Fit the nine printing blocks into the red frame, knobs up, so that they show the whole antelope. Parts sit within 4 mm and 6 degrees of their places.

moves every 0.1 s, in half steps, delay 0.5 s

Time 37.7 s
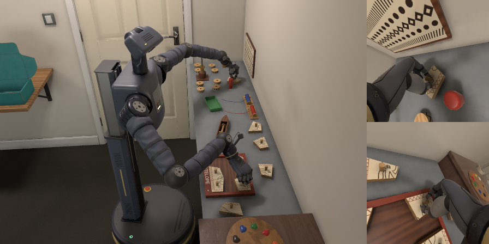C536 R553788535501600498572498431012t516527624i515566625m507542570r490541563l478540557e479741494 L572789791500600500419500441000t515464624i516442625m507456569r491460561l479461555e489712739

R479494461501436502500 L503378474500504500500
R479498461502436501500 L507384460500506500500i502510497m500499498r499499498l500499499
R480500459502434501500m500500501 L509396442499510502500
R478502459499434502500l501499501 L508424415499512502500
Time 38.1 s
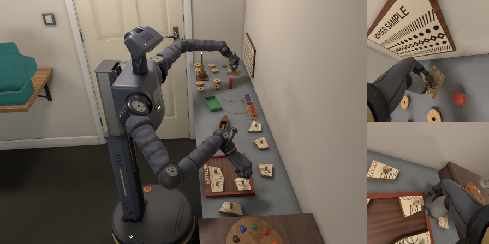C536 R550778529501600498592498460013t515527625i515567626m507543573r490541565l478540558e470733485 L572765790500600500419500442000t515464624i516442625m507456565r491460558l479460553e481706742

R480502459499436502500 L510454393498516499500r500498499l500499499
R480502459502436501500 L510480380498518499500
R480500459502434501500 L506494377498518499500
R480500459500434500500 L505500375498518499500
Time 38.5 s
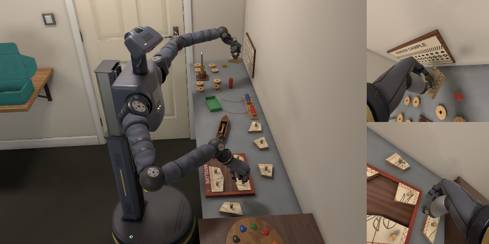C536 R545778521501600499600500507013t515527625i515567626m507543574r490541566l478540559e455725476 L574742780500600500416500446000t515464624i516442625m507455563r490459556l478459551e477703744

R479500461500434500500 L501502374498518499500
R479502463502434501500 L499502373498518499500
R480506466502436501500 L497502375500518500500t503491497
R483512471500444500500 L493500374500518500500
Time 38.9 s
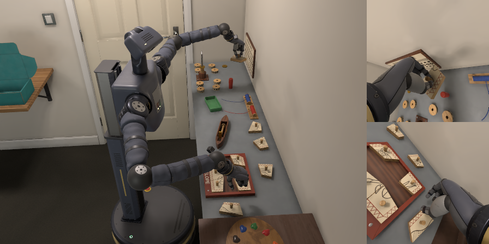C536 R541778512500600499586500551013t515527625i515567626m507543574r490541566l479539560e447719473 L575738754501600500410501457000t515464624i517442625m507455563r490457556l478458551e474703745

R486516475500456500500e522506504 L490500375498520501500e521492493
R492520485499476502500 L488500377498520499500e525488490
R497522495 L483498377498518499500e528486489
R498516499 L480500376500518500500e535482487
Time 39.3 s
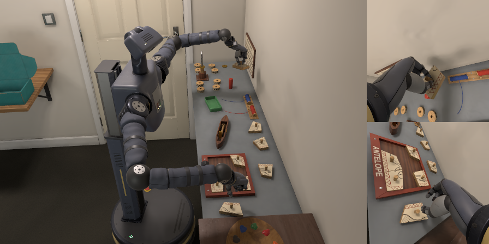C536 R537779505500600500558500581013t515527625i515567626m507543574r490541566l479539560e448720474 L575738731502600500405501467000t515464624i517442625m507455563r490457556l478458551e474703744

R500506500 L480500376500518500500e542484484
L477500378498518499500e547486480
L473500377498518499500e550482476
L471498378498518499500
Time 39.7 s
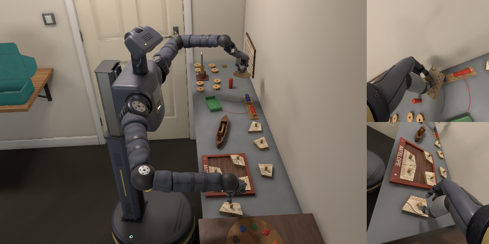C536 R535783502500600500541500591013t515527625i515567626m507543574r490541566l479539560e452722475 L572738701502600499402502482000t516464624i517443625m507455563r490457556l478458551e479701743

L470498380500518500500
L468500380500520500500
L464500380500520500500e565476451
L462500382498518499500e565472445
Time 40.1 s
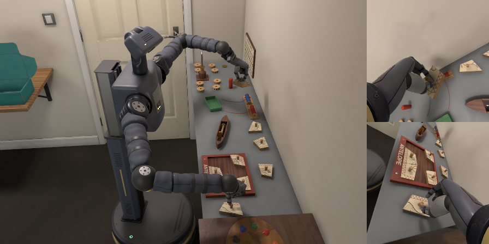C536 R536783502500600500541500591013t515527625i515567626m507543574r490541566l479539560e452722475 L567738675502600499400502496000t516464624i517443625m507455563r490457556l478458551e489698739

L459498383498518499500e568476433
L457500383500520500500e567476427
L455500382500520500500e565476420
L453498384498520499500e560480415
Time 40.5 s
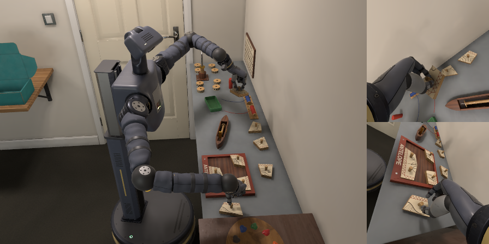C536 R536784502500600500541500591013t515527625i515567626m507543574r490541566l479539560e452722475 L559738649503600499401503510000t516464624i517443625m507455563r490457556l478458551e503693730

L450498385498520499500e556482409
L450500387501520498500e551478398
L447500388501520498500e544482392
L445504388500522500500e537488394
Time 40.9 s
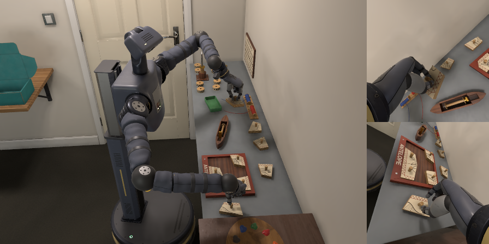C536 R536784502500600500541500591013t515527625i515567626m507543574r490541566l479539560e452722475 L551738627503600499402503522000t516464624i517443625m507455563r490457556l478458551e517688714

L446514392498520499500e529498392
L449542405498518499500e524516397
R499500502 L457572422500516500500e522536413
L468596444500512500500e517554428
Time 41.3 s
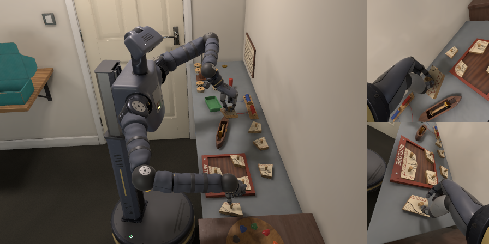C536 R536783502500600500541500591013t515527625i515567626m507543574r490541566l479539560e452722475 L541738603503600499407504536000t516464624i517443625m507455563r490457556l478458551e528683693

L477612461498508499500e515568446
L487618478498506499500e510576463
L491616487e507576475
R500500500500498500500e500500500 L495604495e501568480
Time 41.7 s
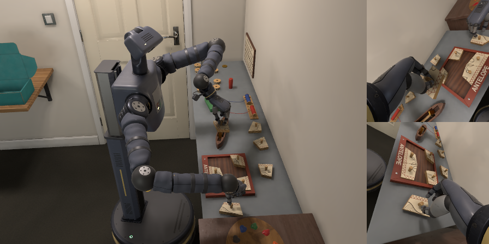C536 R535784502500600500541500591013t515527625i515567626m507543574r490541566l479539560e452722475 L529749581503600498413504549000t517464624i517443625m507455563r490457556l478458551e534686671

Re500502500 L497584497e497556487
L500558500e498536491
L499534502e499522498
L499516502t500491497
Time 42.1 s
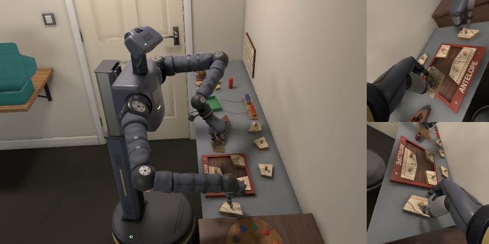C536 R536783502500600500541500591013t515527625i515567626m507543574r490541566l479539560e452722475 L526774576503600498415504552000t517464624i517443625m507455563r490457556l478458551e536701661

hold
hold
L500498500
hold
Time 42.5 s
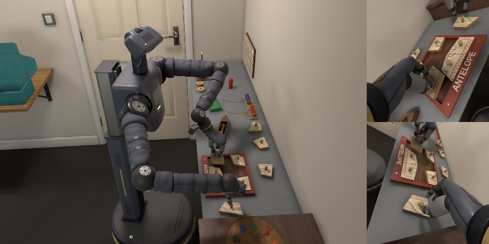C536 R536784502500600500540500592013t515527625i515567626m507543574r490541566l479539560e452722475 L526785575503600498415504552000t517464624i517443625m507455563r490457556l478458551e536710659

hold
hold
L502498501
hold
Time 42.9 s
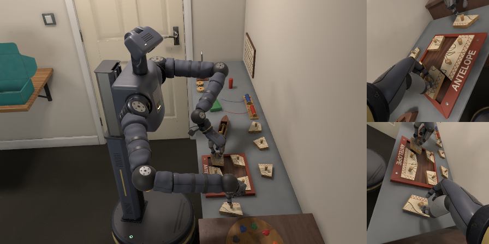C536 R536784502500600500540500592013t515527625i515567626m507543574r490541566l479539560e452722475 L526785576503600498415504552000t516464624i517443625m507455563r490457556l478458551e536711659

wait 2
R499514502 L498504499501510496500
R502528501t500502500i500498500 L496510499502518494500
R502536501 L498516499
R500534500t500504500i500496500 L498520499501504498500
R500528500t500506499i500494499m500500499r500500499l500500499 L493518502
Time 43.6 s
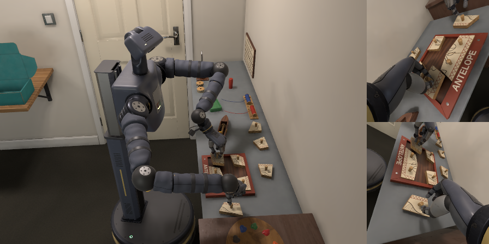C536 R536784502500600500540500592013t515527625i515567626m507543574r490541566l479539560e452722475 L526785575504600498415504553000t516464624i517443625m507455563r490457556l478458551e536711659

R498520499t500504500m499500500l500501500 L489514503
R498512501t500504499i500495499 L487508503
R499504502t501507498i501493498m500500498r500500498l500501498 L484504504
Rt501511497i502489497m500500497r500500497 L486502505
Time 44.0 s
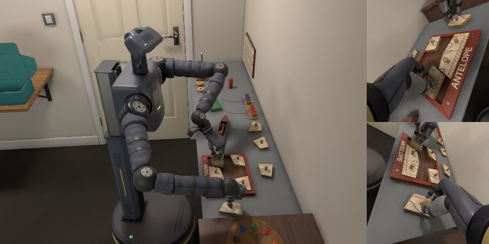C536 R536791502500600500540500592009t515530625i515564626m507543574r490541566l479539560e453725475 L526789575506600498420506559000t516464624i517443625m507455563r490457556l478458551e535712660

R500500500t500499501i500502501m500500501r500500501l500499500 L489502503
Rt499498501l500500501 L493504502
Rt499497501i499504501 L496504501
Rt500499500i500502500l500500501 L498504499t502491497i501510496
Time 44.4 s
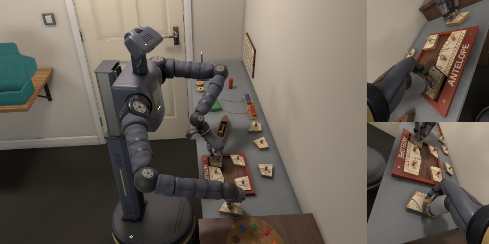C536 R536793502500600500540500592001t515534624i516559625m506543574r490541565l479540559e453726476 L524791576506600498420506559000t516464624i517443625m507455563r490457556l478458551e535714659

Rt500506500i500495500 L500502500t502493498i501507497e501496498
Lt500498499i500503499e501494498
Rt500507500i500494500 Lt500501500i500499500
Rt501505498i501496498 L500500500t500502500i500498500
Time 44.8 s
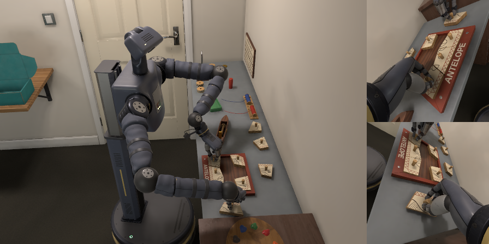C536 R536793502500600500540500592003t515533625i516561626m506543574r490541566l479540559e453726476 L522791576506600498420506559000t516464624i517443625m507455563r490457556l478458551e535715659

Rt501509497i501492497m500500498r500500498l501500498 Lt500503500i500497500
Rt501513495i502488495m500500497r500500497 Lt500503500i500497500
Rm500500497l501500497
Rt501513496i502487496m500500497r500500497
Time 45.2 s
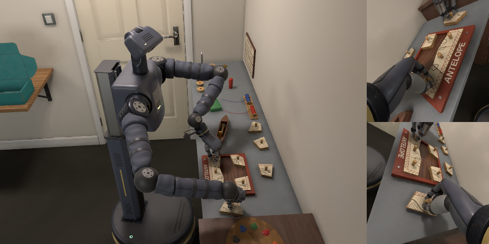C536 R536793502500600500540500592001t515535626i516559627m506543575r490541566l478539560e453726476 L522792576506600498420506559002t516465624i516442625m507455563r490457556l478458551e535715658

R500498500m500500497r500500497l501500497 L500498500t500504500i500496500m500500502r500501501l500501501
R500486500m500500497 L500488500t500504500i499496500m500499504r500501502
R501468502500502500500m500500497r500500497l500500498 L501472502t500504500i499496500m500500506r500502506l500501504
R503440511501508498500m500500497l500500498 L512448508498492501500m500500506r500501504l501503505
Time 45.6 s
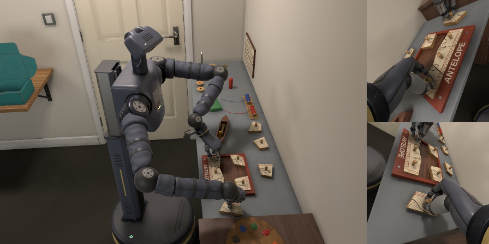C536 R536793502500600500540500592000t515536625i516558626m506543572r490541564l479539557e453726476 L522792576506600498420506559006t516468624i516438625m507455563r490457556l478458551e535715658

R507420527501520498500m500500497r499500497l500500498 L531434517498484501500r500503505l501502506e504456524
R513428553498538499500 L561446533499466502500r500502504l500500503e504460532
R519450576498556499500m500500497r500501498l500501498 L588468549499452504500m499500502l500499503e501476542
R521476584501562498500 L599488554499446504500l501500502e500492539
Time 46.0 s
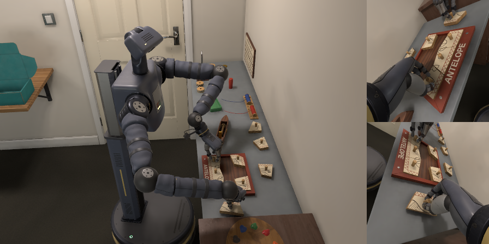C536 R536790502500600500541500591000t515536625i516558626m506544569r491540561l479539555e453725476 L522789576506600498420506559012t516472624i516434625m507455567r490458558l478459552e535713659

R521490582502560499500 L600496552499448504500r500499501l501500501
R520500580502558499500m500501498r499501499l500501499 L597500549499448502500m500500501r500499501l500500501
R520500578501558498500 L595500548499448502500r500499501l500500501
R522500580501560496500e546542521 L596500551499448502500m500501501r500499501e497502510
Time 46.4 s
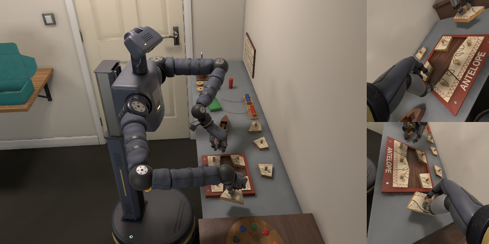C536 R538777512500600499563501578000t515536625i516558626m506544566r490540558l479540552e449720474 L534778583505600498408505539014t516473624i515433625m507455571r490461564l478460558e536706666

R523500585501564496500r500502499l500501500 L601500554499446502500e499502502
R524504587501566496500 L606500554499444502500m500501501e501502498
R526506588501566496500e594562565 L605504555501442502500m500500501
R524516579501562496500e588558574 L596506551501448502500m500500501
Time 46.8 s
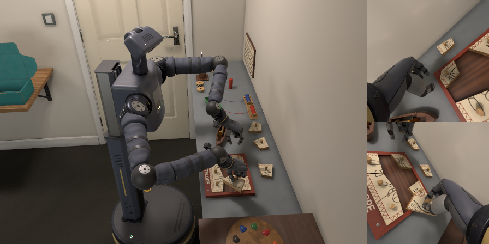C536 R543776529501600499589500545000t515536625i516558626m506545563r490542557l478541551e454721475 L555778593503600499400503501014t516473624i515433625m506455572r490460565l478461559e536707672

R518530563501550496500e566550570 L578512540501458502500
R509544542501532498500e540544552 L552522529502470501500
R505536518500514500500 L524522511501486498500
R499524504500504500500 L506520502
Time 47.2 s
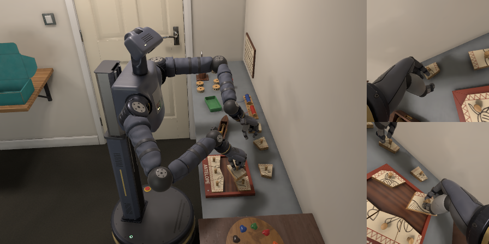C536 R548777547503600499600497500000t515536625i516558626m506545563r490543556l478542551e470734485 L577778605501600499408501461013t516473624i515433625m506457574r490460566l479461560e536708671

R496512499
hold
hold
hold
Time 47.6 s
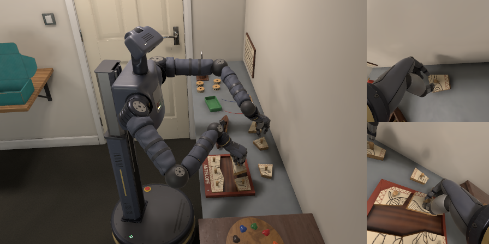C536 R551784557504600499597496475000t515536625i516558626m506545563r490543556l478542551e480743496 L589782611500600500419500441013t516473624i515433625m506456574r490460566l479461560e536711667

R501502502501506502500 L498514501
R501508504501512504500 L498528501t500499500i500502500
R499516504 L498536501t500498500i500503500l500500499
R500522500499502502500 L500536500i500502500
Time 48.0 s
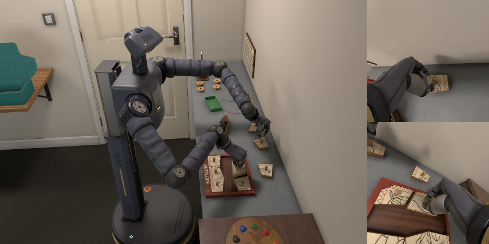C536 R550785557504600499597495474000t515536625i516558626m506545563r490543556l478542551e479744496 L589783611500600500419500441013t516473624i515433625m506456574r490460566l479461560e536712667

R504520499 L500528500t500497501i500503500
R508514500 L500518500i500504500
R510510501 L500510500t499497500l500500501
R510508501 L500506500
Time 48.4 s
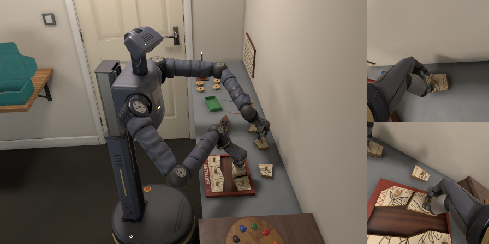C536 R550787558502600499595497469000t515536625i516558626m506545563r490543556l478542551e480745498 L589788611500600500419500441012t516472624i516434625m506456574r490460566l479461560e535715666

R506504500 Lt500493498i501506498m500500498r500500499l501500499
R502504499t502510497i502491497 Lt500499500i500501500m500500501r499500500l501500500
Rt501503499i501497499 Lt500496499i500504499m500500499r500500499l500500499
R500500500t500499500i500501500 Lt501493498i501507498m500500497r500500497l500500497
